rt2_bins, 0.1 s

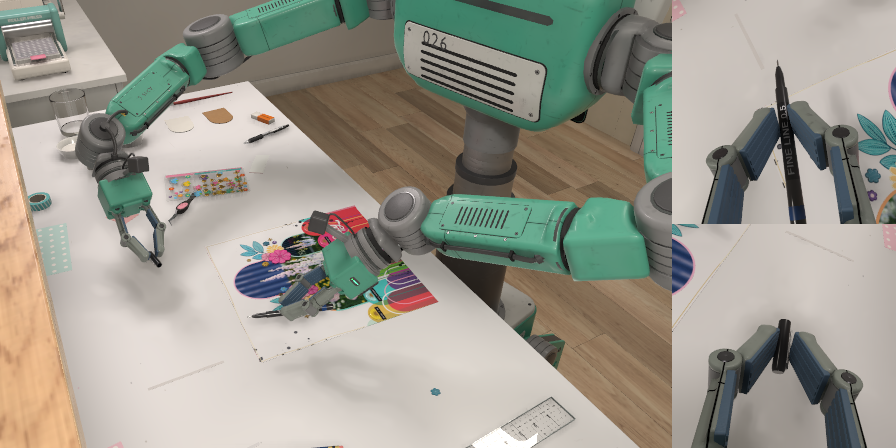R 656 -168 70, 9 83 -55, 100 -7 7, 11. L 564 79 68, 70 -40 -59, -50 -86 -1, 9. Base. Camera 937 612 682, -53 -61 -58, -76 65 0

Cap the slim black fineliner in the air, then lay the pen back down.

0 120 141 136 128 124 137 255 123 132 136 128 128 114 255 128 128 128
